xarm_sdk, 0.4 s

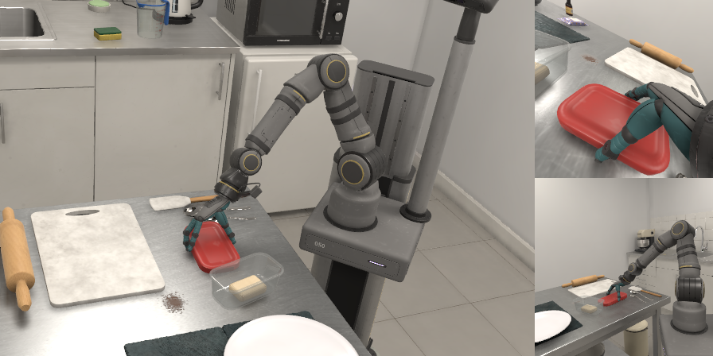R 421 -252 18, 29 29 -91, 71 -70 0, 81, tips 13 -17 100, 18 93 103, 3 91 104. Camera 1655 250 956, -83 -26 -49, -37 92 13
arm.set_servo_cartesian([421.0, -252.0, 17.6, -180.0, -24.2, 45.6])
arm.set_gripper_position(850)
arm.move_thumb(13.2, -17.4, 100.2)
arm.move_index(18.2, 93.0, 102.7)
arm.move_middle(3.3, 91.2, 104.2)

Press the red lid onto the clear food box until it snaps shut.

arm.set_servo_cartesian([424.2, -248.2, 89.4, -179.9, -24.2, 45.6])
arm.set_gripper_position(849)
arm.move_thumb(13.0, -8.7, 103.3)
arm.move_index(17.4, 88.0, 104.6)
arm.move_middle(3.3, 90.0, 104.4)
